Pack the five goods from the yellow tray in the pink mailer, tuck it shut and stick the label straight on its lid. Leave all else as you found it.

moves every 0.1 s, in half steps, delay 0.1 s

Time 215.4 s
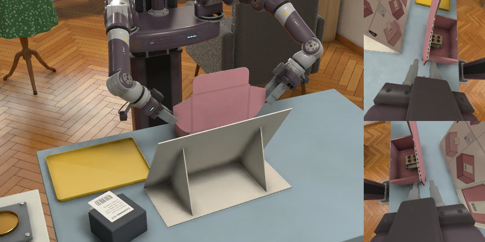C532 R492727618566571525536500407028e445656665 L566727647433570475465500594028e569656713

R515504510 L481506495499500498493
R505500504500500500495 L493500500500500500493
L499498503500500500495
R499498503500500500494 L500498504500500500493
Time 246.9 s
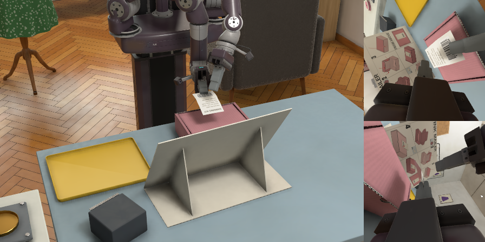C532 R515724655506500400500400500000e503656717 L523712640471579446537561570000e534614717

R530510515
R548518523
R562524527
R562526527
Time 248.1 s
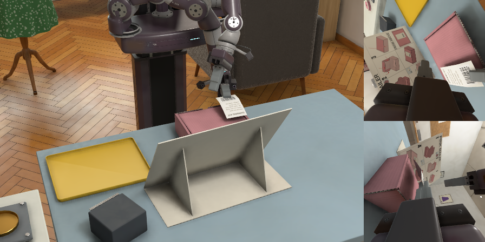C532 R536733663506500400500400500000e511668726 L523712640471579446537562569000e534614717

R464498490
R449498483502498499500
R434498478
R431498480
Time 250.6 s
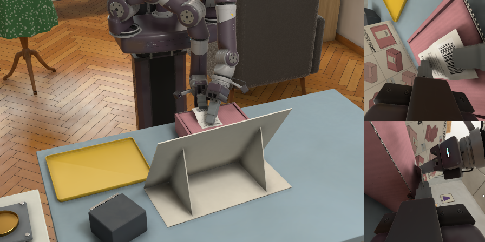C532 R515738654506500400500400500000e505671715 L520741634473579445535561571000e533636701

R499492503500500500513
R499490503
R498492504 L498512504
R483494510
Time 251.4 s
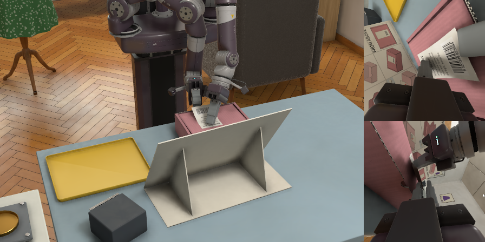C532 R505735657507500400500400500015e502666714 L520742634473578444535562570000e533637701

R411470478 L494474517
R411472470 L487472533
R410476464 L482486549
R413480460 L485506541
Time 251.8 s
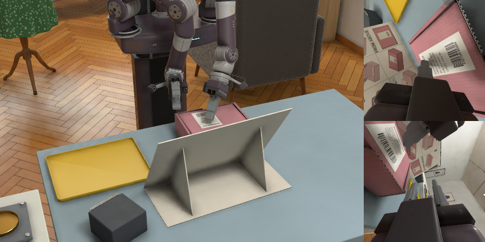C532 R486729652507501400500400499040e491662701 L518738639473579445535561571000e531631705

R413482458 L491520521500500500500
R420484461 L497526506
R429486465e407488454 L499524505e500512493
R448488477e425488481 L499514505e500512493
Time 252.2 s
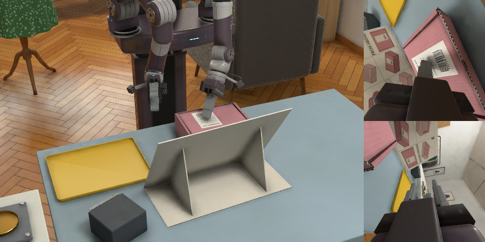C532 R468726642506501400500400499040e471659686 L517742643473579444535562571000e531633704

R465490488e450492494 L499508505
R484494493e476496502 L497492511
R495498496e493498504 L495474519
Re501500502 L489472534
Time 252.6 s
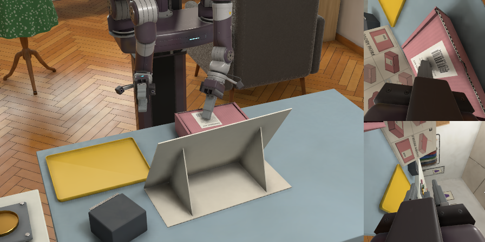C532 R462725639506500400500400500040e464658686 L517741644474579444535562571000e531630705

L484488548
L485506539
L493518520
L499526510
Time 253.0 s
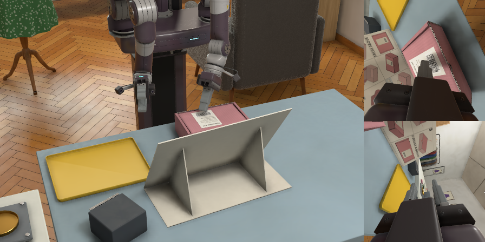C532 R462724640506500400500400500040e463658686 L514739652474579444535562571000e529629707

L500524504
L499514503
hold
hold
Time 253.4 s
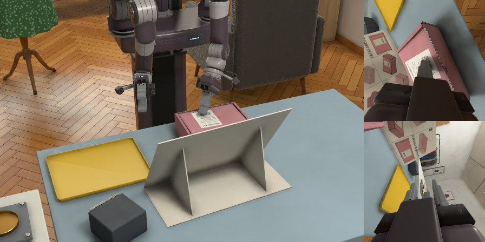C532 R462724640506500400500400500040e464658685 L514742652473578444535562570000e529631706

hold
hold
R501498502
R503498501
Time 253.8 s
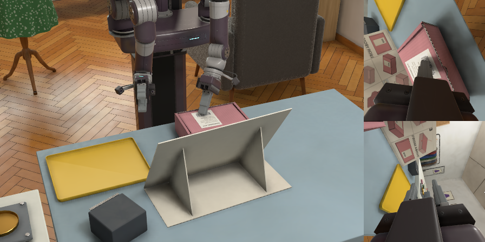C532 R462725640506500400500400500040e464658686 L514742652473578444535562570000e529631706

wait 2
R501500502
hold
L500508504
L500492504
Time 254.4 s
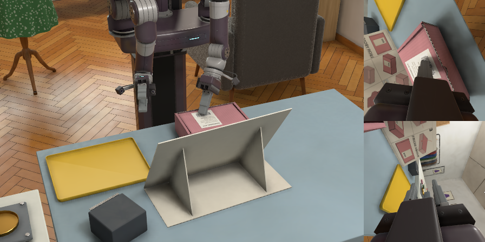C532 R462725640506500400500400500040e464658686 L514742652473578444535562570000e529631706

L500470504503500501540
L503440505
L509420508
L528418516
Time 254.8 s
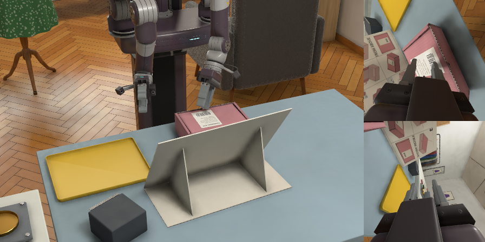C532 R462725639506500400500400500040e464658686 L515731653473579444534562571040e530622712

L544422525
L554426529
L557428527
L554434526
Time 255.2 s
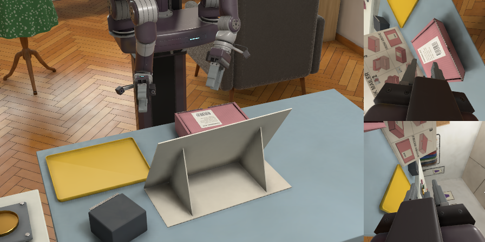C532 R462725639506500400500400500040e464658686 L526715658473579444534562571040e536609724

L547442526
L534458519
L521472513
L510486506
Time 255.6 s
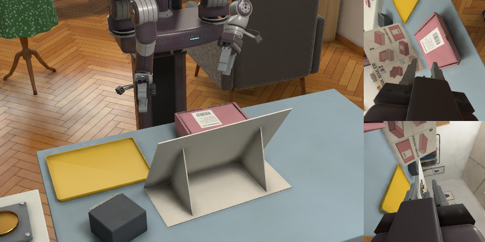C532 R462725640506500400500400500040e464658686 L534705662473579445534562571040e539603733

hold
L499500503
hold
hold
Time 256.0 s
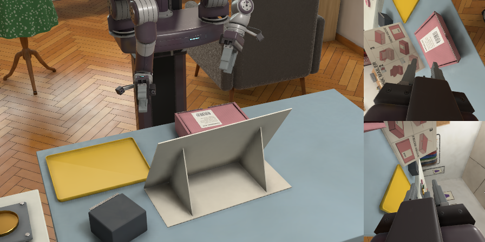C532 R462725639506500400500400500040e464658686 L534705663473579445534561571040e539602733

L499498503
hold
hold
hold
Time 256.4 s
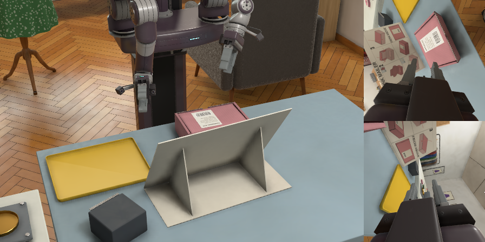C532 R462725639506500400500400500040e464658686 L534705663473579445534561571040e539602733

hold
